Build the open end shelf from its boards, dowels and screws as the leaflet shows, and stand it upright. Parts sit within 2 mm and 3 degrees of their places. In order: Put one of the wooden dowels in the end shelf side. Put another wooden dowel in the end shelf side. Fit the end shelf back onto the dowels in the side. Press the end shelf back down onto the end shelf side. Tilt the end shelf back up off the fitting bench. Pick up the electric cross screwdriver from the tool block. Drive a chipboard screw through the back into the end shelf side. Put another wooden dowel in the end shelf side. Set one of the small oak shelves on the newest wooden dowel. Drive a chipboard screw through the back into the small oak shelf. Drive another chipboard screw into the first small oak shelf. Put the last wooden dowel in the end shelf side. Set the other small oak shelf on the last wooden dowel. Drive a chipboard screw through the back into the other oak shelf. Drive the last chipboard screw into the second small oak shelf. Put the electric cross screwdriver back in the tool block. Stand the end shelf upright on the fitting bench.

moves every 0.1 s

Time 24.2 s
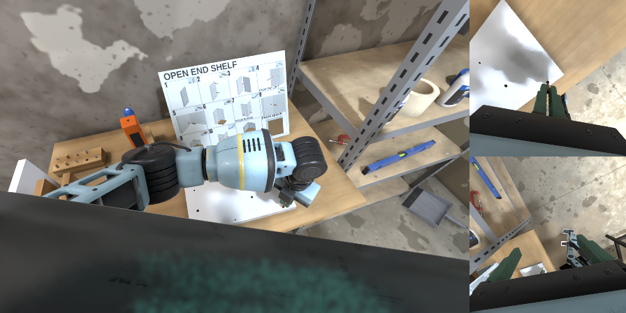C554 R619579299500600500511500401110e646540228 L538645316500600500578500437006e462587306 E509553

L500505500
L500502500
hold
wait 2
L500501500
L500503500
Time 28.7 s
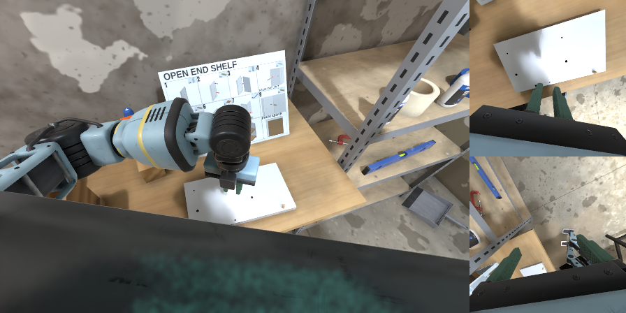C554 R619579299500600500511500401110e646540228 L497621315501600501598499479021e424578313 E509553

L448484500499483501500e451488491
L447487502499483501500
L446491505499483500500
L446494509500483500500
L447497510500484500500
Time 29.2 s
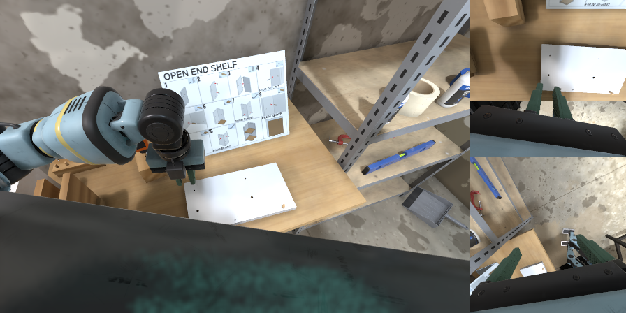C554 R619579299500600500511500401110e646540228 L472616317501600500600499508021e396572305 E509553

L447499512500484501500
L447500513500483501500
L447501512499483500500
L446501512500483500500e465480469
L446500513500484500500e470480469
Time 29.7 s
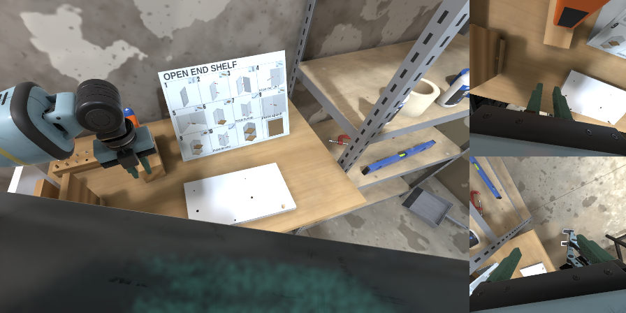C554 R619579299500600500511500401110e646540228 L440616325500600500591500541021e375564289 E509553

L447500513500484500500e475484470
L447500513500483501500
L447502513500483501500
L448502515500484500500
L449506516500484500500
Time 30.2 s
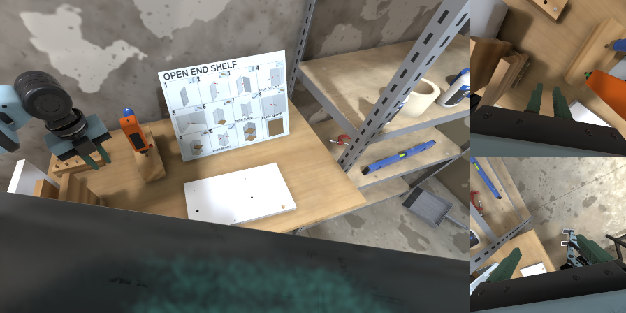C554 R619578298500600500511500401110e646540228 L412616333500600500574500567021e364556274 E509553

L451509519500483500500
L452511521500483500500
L453514523500484501500
L454515524500484501500
L455515524500483500500
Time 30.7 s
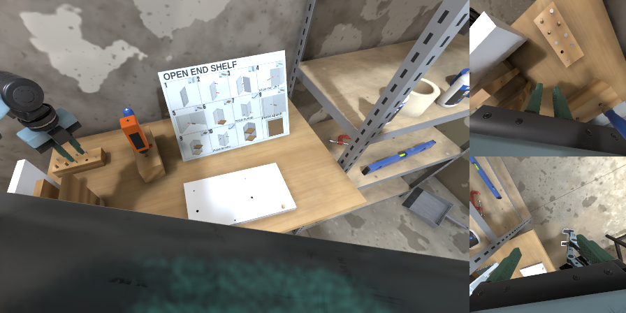C554 R619578298500600500511500401110e646540228 L386623345500600499550500587021e363556272 E509553

L455515524501483500500
L454516524501484501500
L455516524500484501500
L458515523500484500500
L462514522500486500500e520509527
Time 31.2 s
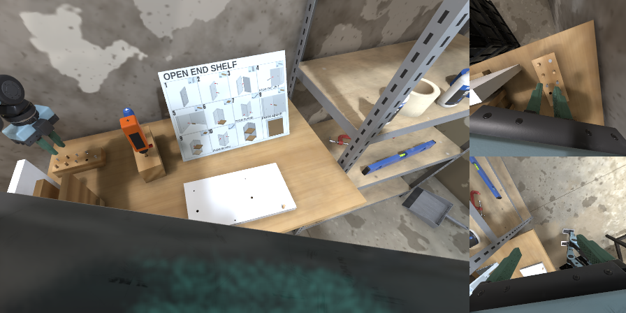C554 R619578298500600500511500401110e646540228 L364631356501600500524500597021e369562281 E509553

L473510516500490501500
L489503508
hold
hold
L501503500
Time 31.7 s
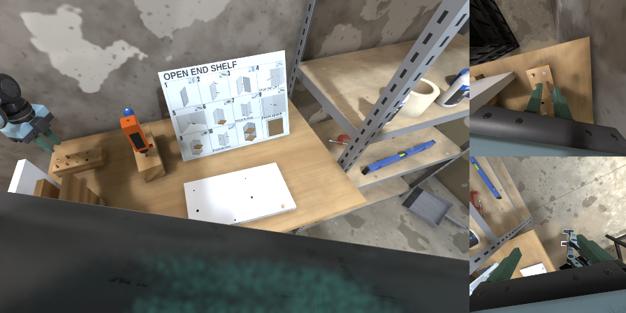C554 R619579299500600500511500401110e646540228 L356633361500600500515500599021e373563287 E509553

L505514500
L510524500
L509524500
L504518500
L501514500
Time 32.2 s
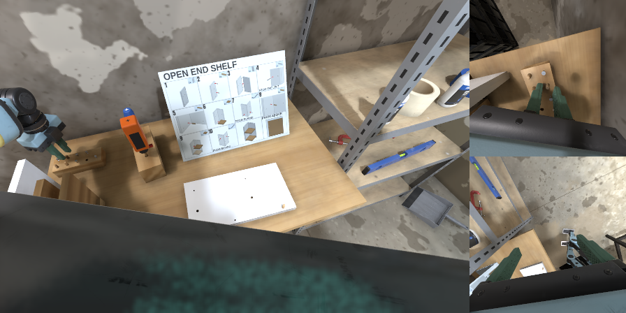C554 R619579299500600500511500401110e646540228 L359643361500600500515500599021e375568288 E509553

L501512500
L500507500
hold
hold
L500500499500500500479
hold
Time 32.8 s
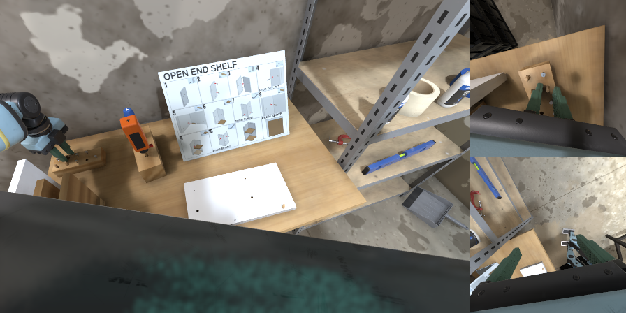C554 R619579299500600500511500401110e646540228 L360646361500600500515500599015e377569289 E509553

hold
hold
hold
hold
L500490501
L501480500
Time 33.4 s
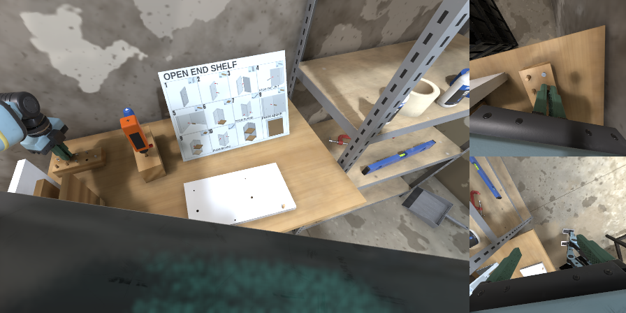C554 R619579299500600500511500401110e646540228 L360644361500600500515500599006e376568288 E509553

L507473496501503500500
L517474490500506500500
L530482482500511500500
L542492475500515499500
L547497472500517499500
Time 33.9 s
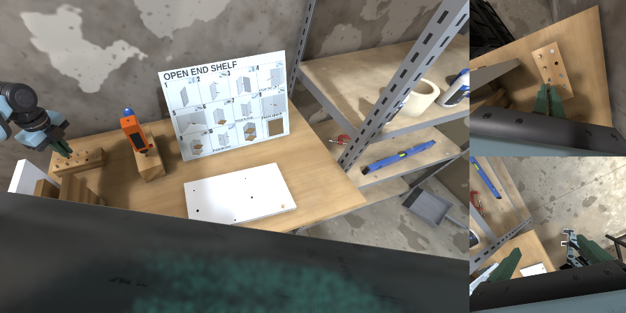C554 R619579299500600500511500401110e646540228 L372634353499600501530499595006e367562278 E509553

L548498472499517500500
L548498472499518500500e493490489
L548498472499518499500
L547497473500517499500
L548499472499517499500
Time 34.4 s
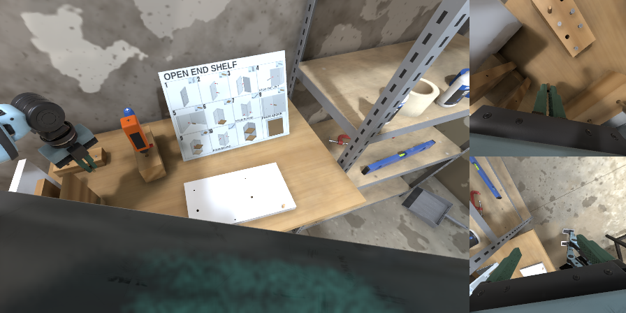C554 R619579299500600500511500401110e646540229 L398633338500600500559500580006e363558272 E509553

L547498472500517500500
L548498472500517500500
L548498473500517500500
L548498473499517500500
L548498473499518500500
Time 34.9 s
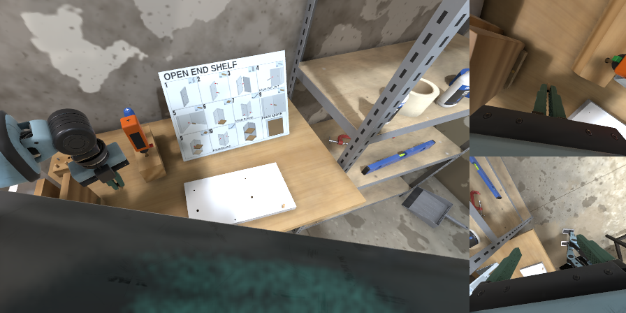C554 R619579299500600500511500401110e646540229 L423631323499600500582500557006e365562275 E509553

L548498474500518499500
L549498478500517499500e519518523
L551499482500517500500e526521529
L553499487500517500500
L554499490500517500500
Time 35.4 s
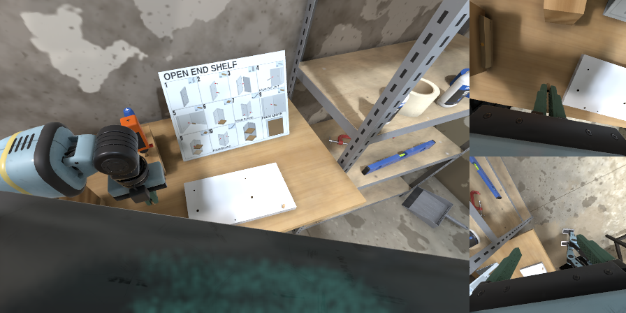C554 R619579299500600500511500401110e646540228 L450630311500600501596500528006e377573287 E509553

L555500491499517500500
L555500492500517500500
L555500492500517500500
L554501492500517499500e550513525
L547505493500514499500e545509519
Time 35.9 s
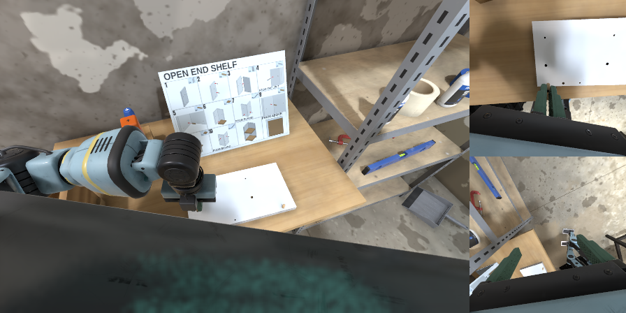C554 R619579299500600500511500401110e646540228 L480631306500600500600500496006e404584303 E509553

L537511495500511500500
L521520497500507500500
L507527498
L499520499
hold
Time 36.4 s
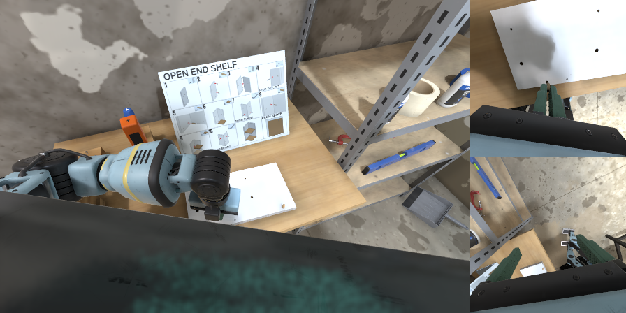C554 R619579299500600500511500401110e646540228 L490640304500600500599500485006e413589304 E509553

L500501501
hold
L500501499
L499506496
L499511493
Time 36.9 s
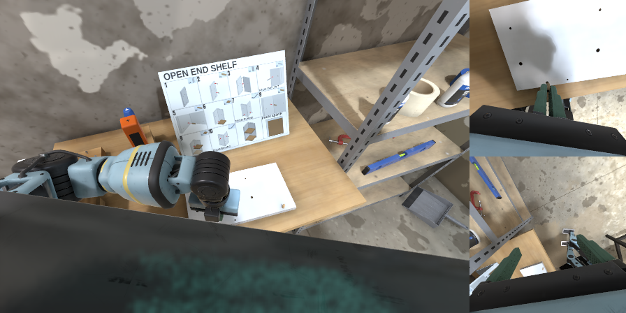C554 R619579299500600500511500401110e646540228 L490641304500600500599500485006e413590303 E509553

L499512494
L500510498
hold
hold
L500500500
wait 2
L499501499
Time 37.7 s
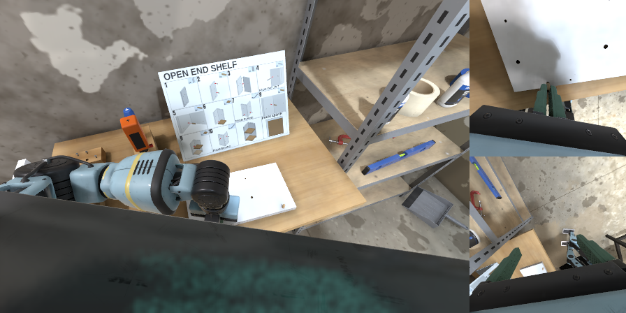C554 R619579299500600500511500401110e646540228 L490646302500600500599500485006e413592302 E509553

L499502499
L500503499
L500503500
L500504500
L500504500
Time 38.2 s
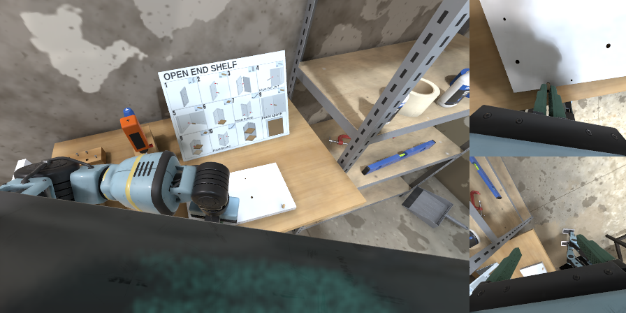C554 R619579299500600500511500401110e646540228 L490647302500600500599500485006e413592301 E509553

hold
hold
L500505499
L500509500
L500511500
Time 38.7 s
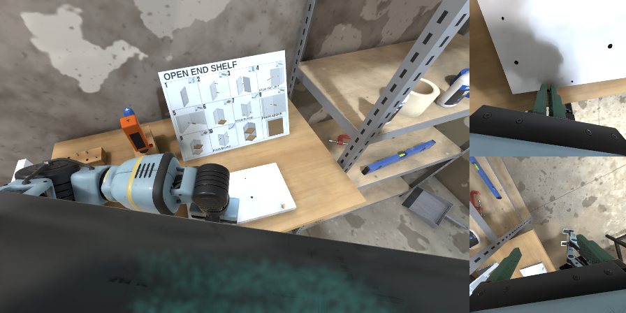C554 R619579299500600500511500401110e646540229 L490648302500600500599500485006e413593301 E509553

L500512500
L500511499
L500510499
hold
hold
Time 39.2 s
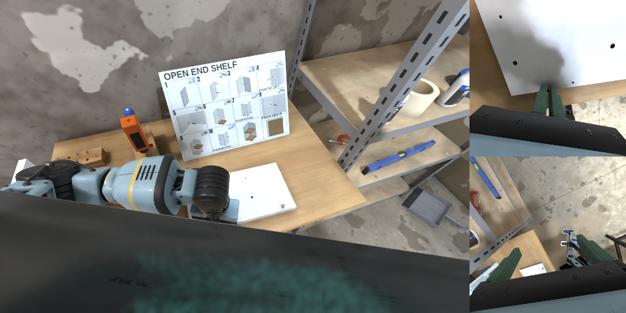C554 R619579299500600500511500401110e646540229 L490650302500600501599500485006e413593301 E509553

L500506500
L500503500
L500500500
L500498500
L500497500
hold
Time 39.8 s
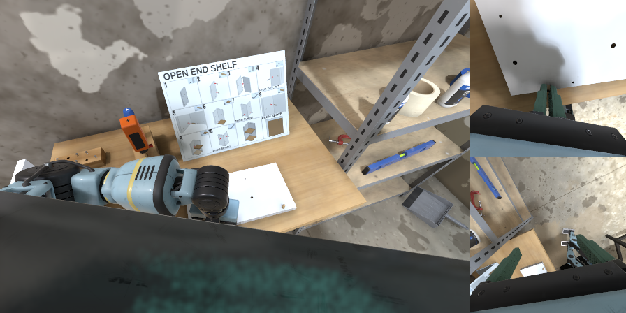C554 R619578299500600500511500401110e646540228 L490649302500600500599500485006e413593300 E509553

hold
hold
L500500500
L500501500500500500518
hold
hold
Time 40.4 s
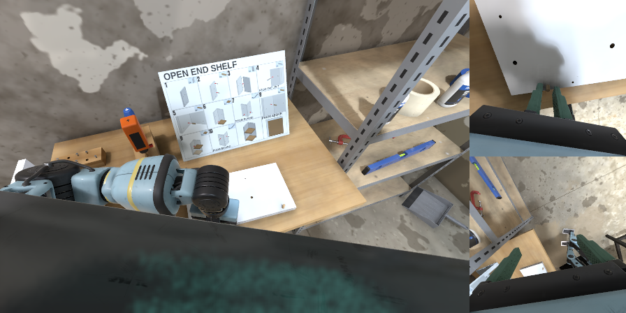C554 R619579299500600500511500401110e646540228 L490649302500600500599500485024e413593301 E509553

hold
L500498500
L500485500
L499471500500501500518e499487509
L492468501500505500500
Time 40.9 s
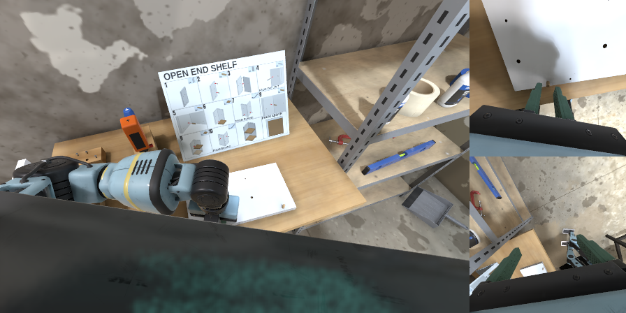C554 R619579299500600500511500401110e646540228 L489643302500600500599500484027e413591303 E509553

L483472502500510500500
L475480502500515500500
L471487502500518500500
L469490502499519501500
L469490503499519501500
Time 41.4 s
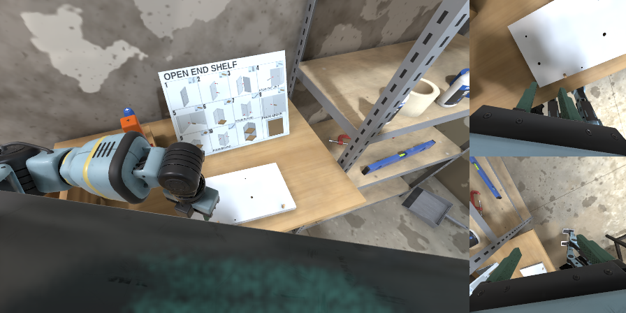C554 R619579299500600500511500401110e646540229 L476633303500600500591500458042e400581302 E509553

L469490503500519500500
L468489503500519500500
L468489502500518501500
L469490503500518501500
L469490503499519500500
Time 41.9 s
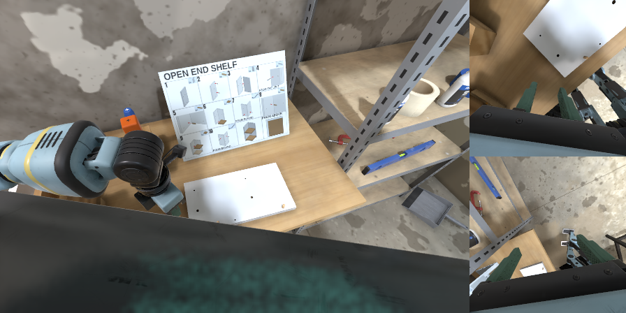C554 R619579299500600500511500401110e646540229 L459627305500600501571500429042e383571295 E509553

L469490503499519500500
L468490503500519501500
L469490502500519501500
L469489502500519500500
L469489503500519500500
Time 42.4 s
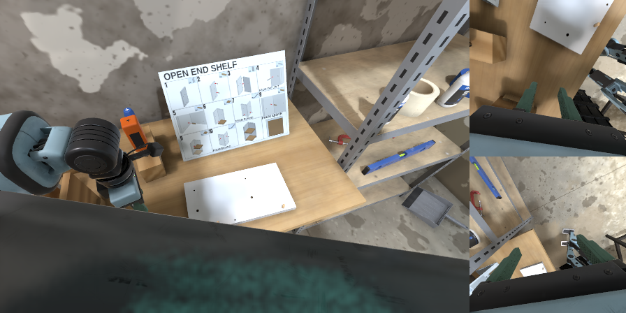C554 R619579299500600500511500401110e646540229 L443621306501600500541500409042e369560283 E509553

L468489503499519501500
L468490503499519501500
L468490502500519500500
L469490502500519500500
L469489502500520500500
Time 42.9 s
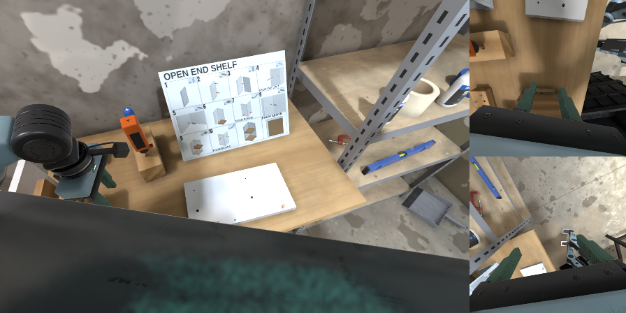C554 R619579299500600500511500401110e646540229 L426615308501600500507500400042e360550268 E509553

L468489503499520501500
L468490503499519501500
L469490503500519500500
L469489502500519500500
L469489502500519500500
